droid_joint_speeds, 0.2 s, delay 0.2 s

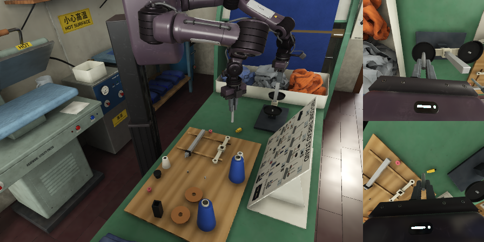R joints 84 18 -115 106 -65 -13 -123, 358 -41 151, 1 0 -100, 88 48 1, 11. L joints 92 11 -128 52 -57 25 -70, 616 151 183, -1 -4 -100, -46 -88 4, 11. Torso joints 913. Base. Camera 235 -1002 756, -11 81 -57, 99 7 -9

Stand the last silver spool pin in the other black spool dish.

[-0.01, 0.00, 0.00, -0.01, 0.00, 0.00, 0.00, 1.00, 0.02, 0.01, -0.13, 0.01, 0.16, 0.12, -2.16, 1.00, 0.002, 0.000, 0.000, 0.00]
